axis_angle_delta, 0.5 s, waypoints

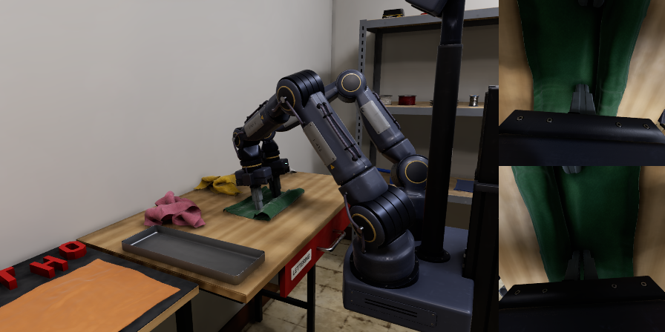R 474 -77 815, -17 0 -99, 99 2 -17, 6. L 471 49 815, -17 0 -99, -99 -2 17, 0. Base. Camera -106 1013 1219, 52 -82 -24, -85 -53 -3

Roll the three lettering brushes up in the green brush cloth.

right position: -0.3 0.0 -0.1; rotation: -0.05 -1.00 0.03 2.2; gripper: 3.0
left position: -0.4 0.0 -0.1; rotation: 0.13 -0.99 -0.01 2.2; gripper: 3.0
base: 0.0 0.0 0.0
